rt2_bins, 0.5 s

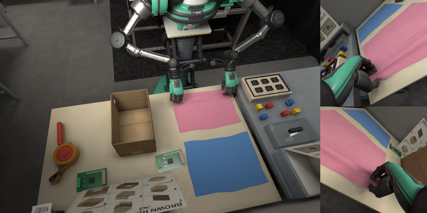R 415 -145 814, -1 -1 -100, 100 0 -1, 15, tips 15 34 123, 21 64 124, 4 65 124, -12 63 121, -28 65 109. L 414 149 815, 0 1 -100, -100 1 0, 23, tips 15 -27 124, 21 -66 125, 4 -66 125, -12 -65 122, -28 -68 109. Base. Camera 983 -354 1711, -50 9 -86, 17 99 0

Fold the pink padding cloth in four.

0 128 128 127 128 128 128 252 128 126 130 128 128 129 128 126 129 128 126 128 128 126 128 128 128 128 128 128 128 255 129 117 126 128 135 126 128 132 126 128 129 128 128 130 128 128 128 128
